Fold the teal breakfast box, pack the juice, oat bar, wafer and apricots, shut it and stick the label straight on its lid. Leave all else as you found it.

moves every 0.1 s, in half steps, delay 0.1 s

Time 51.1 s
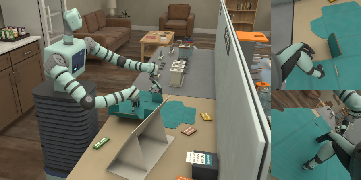C525 R497716646502600503527497596081t513490602i518589604m503590605e429672588 L531711690458577452413451496029t513489591i513432591m505463563e469667754

L496474485490500502500
L495472481496500501500
L492468470
L492466460
Rt496505501 L488472448502500500500
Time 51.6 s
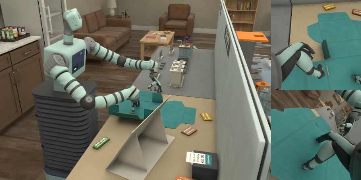C525 R497716646502600503527497596081t513490602i518589604m503590605e429672588 L530702684457572445414448501029t513489591i513432591m505463563e470666754

L485484439506500499500
L484502435509500497500
Rm502498502 L484518435510500498500
L485532443512500498500
L487544451513500496500
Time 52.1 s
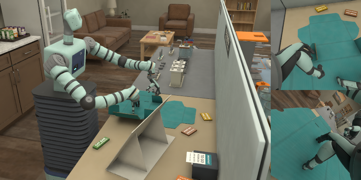C525 R497716646502600503527496596081t513489602i518589604m503590605e429673588 L525701668458576450414450497029t513489591i513432591m505463563e473664744

L490552460513500494500
L493556469515500494500
Rm501499501 L497544481513500496500i500500501
L499520494506500499500
Rt497505500
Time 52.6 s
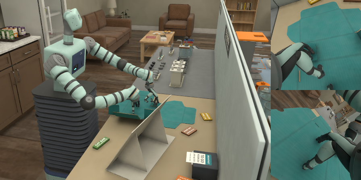C525 R497716646502600503527497596081t513490603i518589604m503590605e429672588 L523713658461583460411454491028t513489591i513434591m505463563e472666732

hold
Rm502499502
hold
Rm502498503 Li500497502
hold
Li499497502
hold
Rt498505501m503498503 Li499496502
hold
L499502504
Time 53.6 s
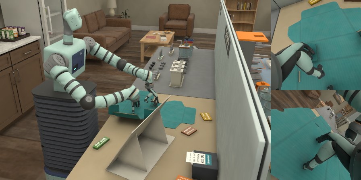C525 R497716646502600503527497596081t512490602i518589604m503590605e429672588 L523713658462584461411456491028t513489591i513434591m505463563e472666732

L505486521504500503500
L511472544512500500500i499496501
L521478572519500497500i500498500
Rm502497502 L528498595525500494500
L528510606530500492500i500501499
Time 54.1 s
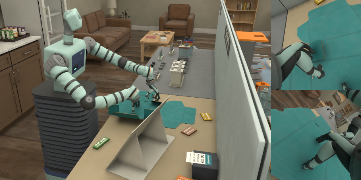C525 R497716646502600503527497596081t513490602i518589604m504590606e429672588 L525710667464588468410458487030t513489591i512430593m505463563e474664737

L528512604529500494500i500503499
L526512591527500494500
Rm501497502 L521512572521500495500
L512518540512500498500
L504522511
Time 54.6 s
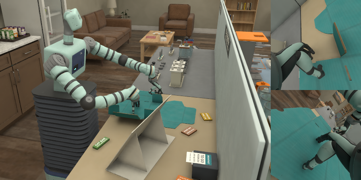C525 R497716646502600503527497596081t513490602i518589604m504590605e429672588 L533713694470595492408469477029t513489591i513432592m505463563e474662747

L499518496
L498512490
L497506481
L495502477
L497500483
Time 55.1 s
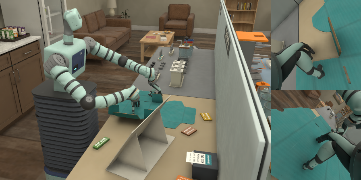C525 R497716646502600503527497596081t513490602i518589604m504590605e429672588 L532717691470595493408469477029t513489591i513432592m505463563e473663745

L501498496496500501500
L502494502483500505500
Rt498504501 L501488504470500508500
L503488507464500509500
L503488507464500511500
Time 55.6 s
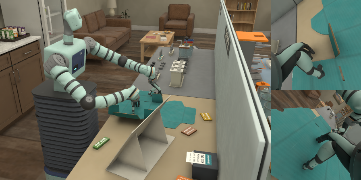C525 R497716646502600503527497596081t513490602i518589604m503590605e429672588 L531715690466592479409462482029t513489591i513432592m505463563e472664747

L501488504464500511500
L501488504466500509500
L502484502468500509500
Rm501498502 L501478496472500508500
L499476492479500507500
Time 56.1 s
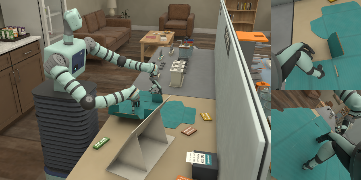C525 R497716646502600503527497596081t513490602i518589604m503589605e429672588 L531711690458577452413451496029t513489591i513432592m505463563e470666754

L498474488485500504500
Rm502499502 L497472483
L495472477
L493466467
L489466456
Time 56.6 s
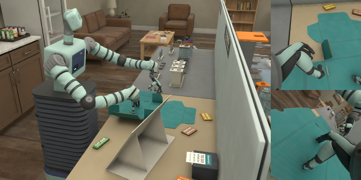C525 R497716646502600503527497596081t513490603i518589604m503589605e429672588 L530703684457572445414449500029t513489591i513432592m505463563e470665755

Rt499505500 L485476443504500501500
L484494435508500499500
L484510435510500498500
L483524439510500498500
L486538445513500496500
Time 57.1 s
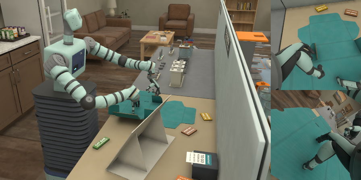C525 R497716646502600502527497596081t513490602i518589604m504590605e429672588 L525701668458576450414450497029t513489591i513432592m505463563e473663746

L489548456513500496500
Rm501498503 L491554466515500496500
L494552475515500494500
L498532488i500500499
L500510498502500498500
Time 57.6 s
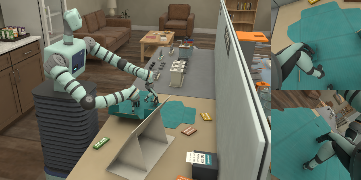C525 R497716646502600503527497596081t513490602i518589604m503590605e429672588 L522713658461583460411454491028t513489591i513434591m505463563e473666733

hold
Rt499504501m502497502 Li500498501
L500506502499500504500
hold
Li499497502
hold
Li499497502
Rt500504501
Li499496502
hold
L504494513502500502500
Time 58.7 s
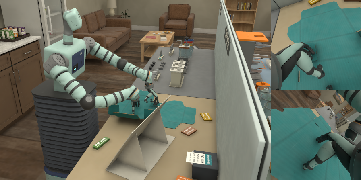C525 R497716646502600503527497596081t513490602i518589604m503590605e429672588 L522713658462584461411456490028t513489591i513434591m505463563e473666732

L509476532508500501500
L517472559514500498500
L523490587523500495500
L528506604527500494500
L530512606529500494500i500502499
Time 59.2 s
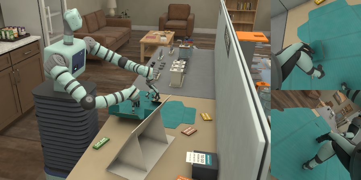C525 R497716646502600503527497596081t513490602i518589604m504590605e429672588 L526710670465589471410459485030t513489591i512430593m505463563e474663739

L527512597527500494500
L523510585525500494500
L515514557517500497500
L507522521508500499500
L502522500
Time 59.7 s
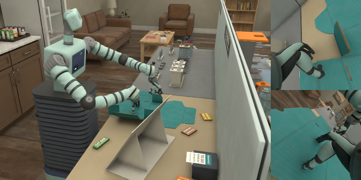C525 R497716646502600503527497596081t513490602i518589604m504590605e429672588 L533714694470595491408469477029t513489591i513432592m505463563e474661748

L499516494
L496508485
Rm501498502 L494502475
L495500477
hold
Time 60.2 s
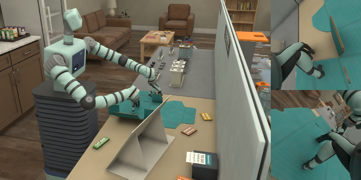C525 R497716646502600503527497596081t513490602i518589604m504590605e429672588 L532717691470595493408469477029t513489591i513432592m505463563e474662745

Rt499504501 L500496500490500502500e502496512
L501490504475500506500
L501488506466500509500
L503488507464500511500
L503488505464500511500
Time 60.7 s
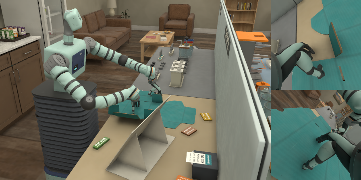C525 R497716646502600503527497596081t513490602i518589604m503589605e429673588 L531715690466592479409462482029t513489591i513432592m505463563e473663749

Rm501499502 L503488505464500511500
L501484504468500509500
L500480500470500508500
L499478494477500506500
L500474490483500505500
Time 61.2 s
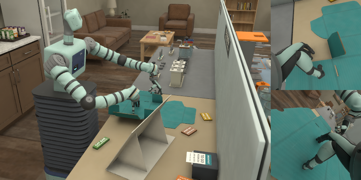C525 R497716646502600503527497596081t513490603i518589604m503589605e429673588 L531711690458577452413451496029t513489591i513432592m505463563e470665756

L498474486489500504500
L495474481
L492470470498500500500
L492462462
L488468449502500500500
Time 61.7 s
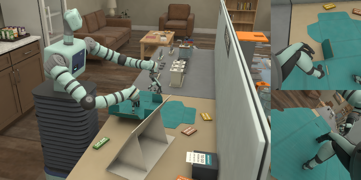C525 R497716646502600503527497596081t513490603i518589604m503589605e429673588 L530703684457572445414448500029t513489591i513432592m505463563e471664756

L485484439506500499500
Rm501500502 L484502435509500497500
L484518435510500498500
L487532441512500498500
L488542449513500496500
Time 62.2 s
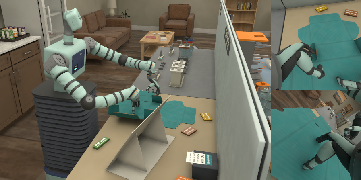C525 R497716646502600503527497596081t513490603i518589604m503590605e429672588 L525701668458576450414450497029t513489591i513432592m505463563e474662746

L490552460515500496500i500501500
L492558470517500495500
L495544483513500496500
L499518494
hold
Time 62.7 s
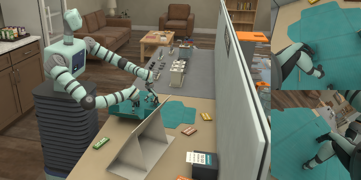C525 R497716646502600502527497596081t513490603i518589604m503590605e429672588 L523713658461583461412454491028t513489591i513434591m505463563e474664733

hold
Li500498501
hold
Li500497501
Rm502500502
Li500496501
Li499496501
hold
Li499495502
Rm502500503 L501494506
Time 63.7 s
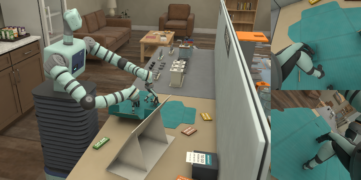C525 R497716646502600502527497596081t512490603i518589604m503590605e429673588 L522714658462584461411455490028t513489591i513434591m505463563e474664733

Rt500504500 L507462521
L514438543500502502500
Rm502499502 L518438564504500501500i500501500
L522456580508500499500i501502499
L526482591512500498500i501503499
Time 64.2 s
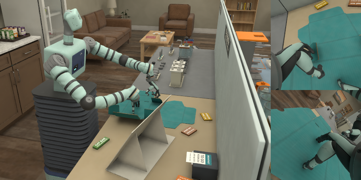C525 R497716646502600503527497596081t513491602i518589604m504591606e429673588 L525702668462585463411456489030t513489591i512430592m505463563e476660741

L515502585514500498500i500502499
Rm501498501 L483510560512502498500
L451514543510502498500
Rt499504501 L433516542512500498500
L422518544512500498500
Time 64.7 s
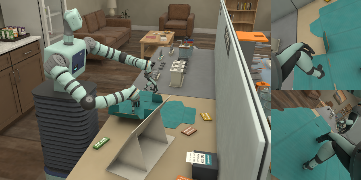C525 R497716646502600502527497596081t513490602i518589604m504590605e429672588 L521703687465590473409460485029t513489591i513432591m505463563e473659755

L420518544512500500500
L418520546512500500500
L418520546512500500500
L420520546512500500500
L420518544512500498500
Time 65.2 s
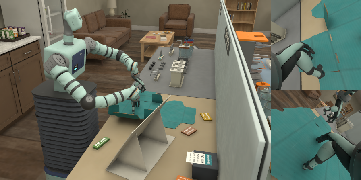C525 R497716646502600502527497596081t513490602i518589604m504590605e429672588 L499709700468593483408465480029t513489591i513432591m505463563e466660772

L422518543512500498500
L433516538512500500500
Rm501499503 L451516527508500501500
L476522510
L494524499502502502500
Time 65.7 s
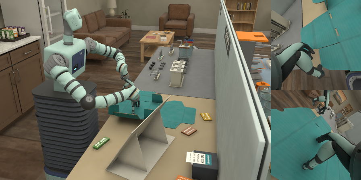C525 R497716646502600502527497596081t513490602i518589604m504590605e429672588 L481714710471595492408470477029t513489591i513432591m505463563e459659781

L499518496
L497510491
L497504481
L497500479
L498498488
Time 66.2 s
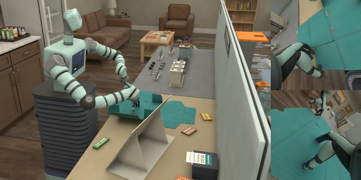C525 R497716646502600503527497596081t513490602i518589604m503590606e429673588 L480717707470595493408469477029t513489591i513431591m505463563e459662779

L500498490493500503500
Rm501500501 L501492492481500507500i501503500
Rm501501501 L503486494468502509500i501504500
L503486496464504509500
L501486496462502508500i501507499e457496540
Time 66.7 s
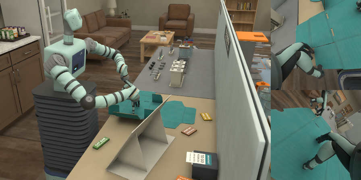C525 R497716647502600503527497596081t513490602i518589604m503588605e429673588 L480715707466591478410462482031t513489591i512428592m505463563e456661783

Rm502502502 L499484494462502510500i501508499
L499482492464502511500
L500478490468502509500i501508499
Rm501503501 L498476486472502508500
Rt502504500m501504501 L495474481479502505500
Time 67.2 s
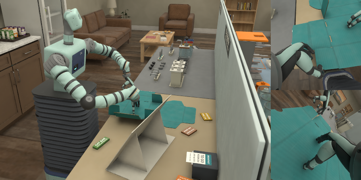C525 R497716646502600503527497596081t512490602i518589604m504588605e429672588 L480710706459577451413450496028t513489591i513433590m505463563e446658793

L492472476485502504500i500504502
Rt502503501m501504502 L490472472i500502503
Rt502503501 L489472464i500500503
Rm500504502 L485470453i500498504
Rm500505501 L481472440500502502500i499496504
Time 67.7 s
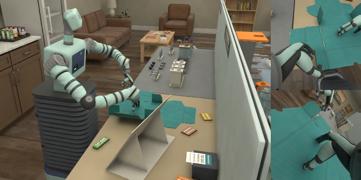C525 R497716646502600503526497596081t512490602i518589604m504588605e429672588 L479702700458572445414449500026t513489591i514438589m505463563e447656793

Rm500506501 L477484430504502501500i499495504
Rt503503501 L481498428508502499500i499495502
L484512433510502500500i500497500
L485526439512500498500
Rt504502500m500506501 L486538449513500496500i500499499
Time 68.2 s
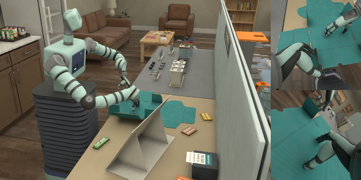C525 R497716646502600502526497596081t512491603i518589604m504589605e429672588 L473701682458576451414450497029t513489591i513432593m505463563e459662779

L488548458513500496500
L493554467515500496500i500499499
Rt504502501 L495548477513500496500
L497526491509500497500i500500499
hold
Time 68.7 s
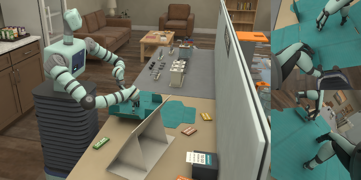C525 R497716646502600502526497597081t512492602i518589604m504589605e429672588 L471714673461583460411455491029t513489591i513433591m505463563e463671763

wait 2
Rm500507500 Li499498502
Rt505502500
hold
Li499498502
Rm499507500
hold
Rt506501501
L499496506
R498530502 L501466516497498504500
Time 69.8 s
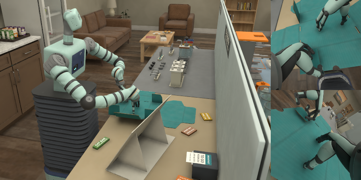C525 R497716646502600502526497597081t512492602i518589604m504590605e429672588 L471714673462584462411456490028t513489591i513433591m505463563e463671762

L507438533500496502500i499498502
R496532501 L515438559504498501500i499499501
L520454578508500501500i500501499e494450562
L525478589512500500500
L526498593517500497500
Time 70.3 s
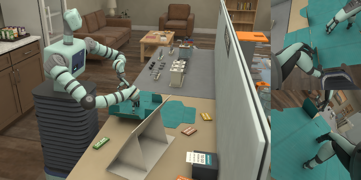C525 R497716646502600502526497597081t513492603i518589604m504589605e429672588 L473702685463585463411456488030t513489591i512431593m505463563e464661773

Rt506502500 L523506585519500497500
Rm498509500 L524508577519500497500
L536512581521500495500
L550516581521500495500
L570522570517500497500
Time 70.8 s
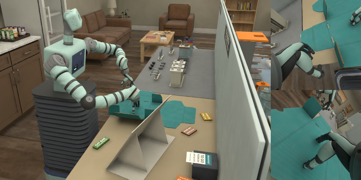C525 R497716646502600502526497597081t513492603i518589604m504589605e429672588 L481703708467592478409462481029t513489591i513432592m505463563e458651787

L584526556512500498500
Rt507501501 L592528545510500498500
L591528539511500496500
L580526533509500495500
Rt507502500 L563522524507500497500
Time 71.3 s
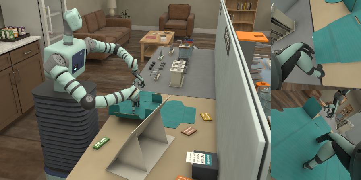C525 R497716646502600502525497597081t513491603i518589604m504589605e429672588 L503710723469594490409467476029t513489591i513432592m505463563e458650787

Rm498510499 L535522510
L510524498
Rm498510499 L499520494
L500512490
L497504479
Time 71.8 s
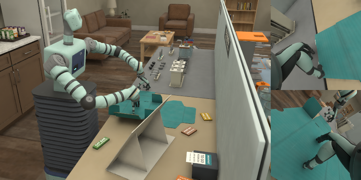C525 R497716646502600502525497597081t513492603i518589604m504590605e429672588 L511717726470595492408469475029t513489591i513432592m505463563e460654783

L496500475
L496500485
L500500490494502501500i501502500
L501494492481502505500i501504499
Rm498511500 L501488494468502509500i501505499
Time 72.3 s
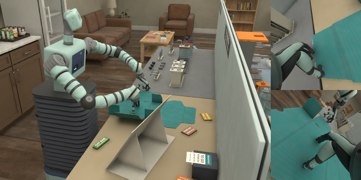C525 R497716646502600502525497597081t513491602i518589604m503589605e429672588 L510717723471595491408469475030t513489591i512429592m505463563e460655782

L501484494462502510500
L501484494462502510500i501508499
Rt505502500m498512499 L501484492462502510500
L500482490464502509500i502510499
Rm498513499 L498478486467502507500i502510499
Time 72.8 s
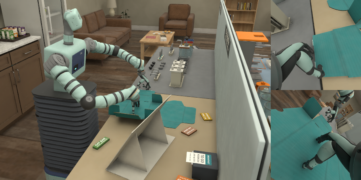C525 R497716646502600503526497597081t514491602i518589604m503588605e429673588 L511713723463585463412455487031t513489591i512428591m505463563e455653789

Rt504503501 L497474481470504508500i502510499
L494474475479504507500i501509500e494508501
Rt503503501m498514498 L491474470485504506500
L487474466i500505503
L487476464i500502504
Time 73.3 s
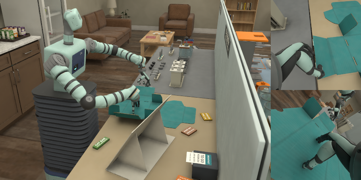C525 R497716646502600503526497597081t514491602i518589604m503589605e429672588 L511705720459573445414449497027t513489591i514437588m505463563e452653791

Rm499508499 L488476460i500500505
Rt503504501m500501501 L488478462i500498504
Rt502504501m500498502 L490486476i499496504
Ri500499500m501496502 L492486487i499495503
Rm501493502 L491468478502502502500i499495502
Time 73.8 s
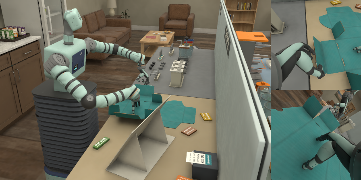C525 R497716647501600500526500597081t514490602i518590604m502602603e430672589 L509698714458572445414449498026t513489591i514437591m505463563e454650790

Rm501491503 L490446462508500499500
Rt502504501m502489503 L487432439514500498500i500498499
Rt501505501i499499501m502486504 L480432418517500497500i500499498
Rm502484504 L477442401519500495500
Rm502481504 L478458407519502495500
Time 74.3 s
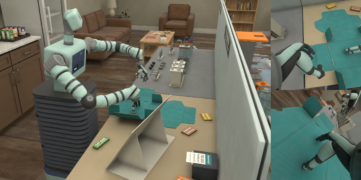C525 R497716647501600500526499597081t514489602i518589604m502601603e430672589 L505684701460578452413451494029t513489591i513432592m505463563e463643784

Rm502479503 L486478445
Rt500505501m502477503 L497494483502500500500
Rm502476503
Rt500506501i500499500m502476503
Rm502475503
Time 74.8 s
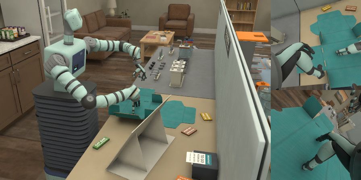C525 R497716647501600501526499597081t514488602i517589604m503597603e430672589 L502679689461582459412454490029t513489591i513432591m505463563e471640774

Rm502475503
Rt500507501m502475503 L501500496
Rt499507501m501474503 L501500494
Ri500499500m501473504
Ri500498500m501472503
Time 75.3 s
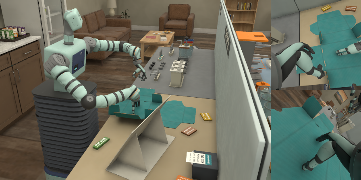C525 R497716647501600501526498597081t514488602i518588604m504594603e430672589 L502679689461582459412454490029t513489591i513432591m505463563e471640774

Ri500497501m501471504 L500500498
Rt499508502i500495502m501470504
Rm501470503
Rt498508502i500495501m501469503
Ri500495501m501469502
hold
Rt498509502m501469502
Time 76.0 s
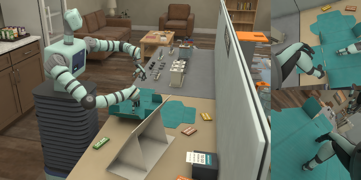C525 R497716648502600503526497596081t513488602i518583606m503592605e429673589 L502679689461582458412454490029t513489591i513432591m505463563e471640774

Ri500497501
Rm501468501
Ri499497501 L503506505502500500500
Rm501467500 L508524526509500497500
Ri500497500 L513542547515500496500
Rt498508501i500498500 L517556561519500495500e480518521
L518566568523500495500e478522523
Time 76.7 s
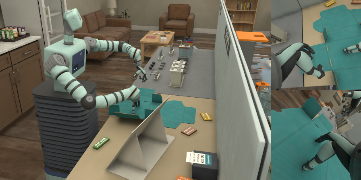C525 R497716648502600503526497596081t513488602i517582606m503591605e429673589 L504686697463586465411456487029t513489591i513432591m505463563e469641777

L517568572523500495500
L519566572523500494500
L519568572523500494500
L518566568521498493500
Ri500498500 L517558561519500495500
